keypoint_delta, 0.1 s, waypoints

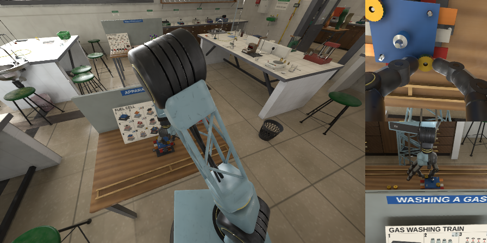R -105 751 509, -1 100 0, 92 1 38, 18, tips 0 -23 175, 30 110 169, 0 19 178, -30 109 169. Camera 1644, 0 73 69, 100 0 0

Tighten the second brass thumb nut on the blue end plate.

R499500501496501501506500498t500499500i500505497m500501499r500505497
